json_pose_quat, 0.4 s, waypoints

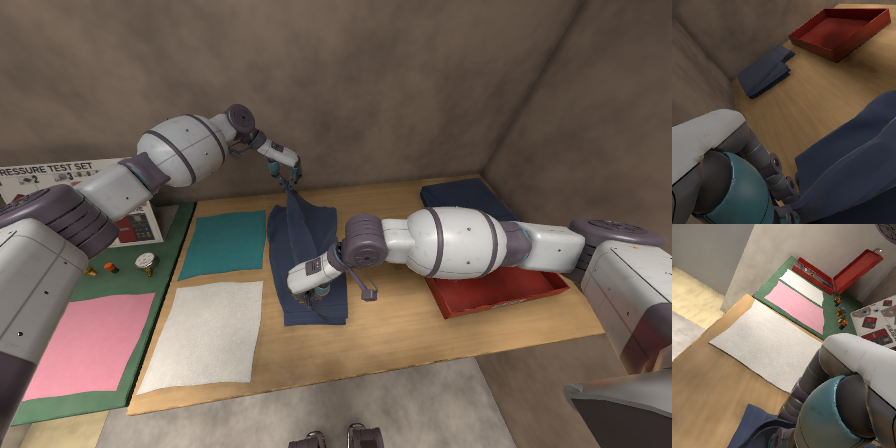R 397 35 111, -1 7 -100, 4 100 7, 0, tips 21 46 154, 25 66 155, 9 56 79. L 809 85 153, 0 -1 -100, 1 100 -1, 0, tips 22 -45 153, 32 -62 155, 6 -61 153. Base. Camera 157 -9 696, 64 -7 -77, -12 -99 0
{"right": {"position": [0.397, 0.035, 0.111], "rotation": [0.006, -0.020, -0.999, -0.037], "gripper": 0.000, "thumb": [0.021, 0.046, 0.154], "index": [0.025, 0.066, 0.155], "middle": [0.009, 0.056, 0.079]}, "left": {"position": [0.809, 0.085, 0.153], "rotation": [0.001, 0.006, 1.000, -0.004], "gripper": 0.000, "thumb": [0.022, -0.045, 0.153], "index": [0.032, -0.062, 0.155], "middle": [0.006, -0.061, 0.153]}, "base": [0.000, 0.000, 0.000]}

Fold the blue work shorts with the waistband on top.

{"right": {"position": [0.398, 0.064, 0.085], "rotation": [0.002, -0.030, -0.999, -0.040], "thumb": [0.025, 0.079, 0.140], "index": [0.032, 0.033, 0.140], "middle": [0.009, 0.055, 0.079]}, "left": {"position": [0.809, 0.130, 0.108], "rotation": [0.002, 0.014, 1.000, -0.002], "thumb": [0.025, -0.076, 0.141], "index": [0.028, -0.040, 0.145], "middle": [0.007, -0.055, 0.149]}}
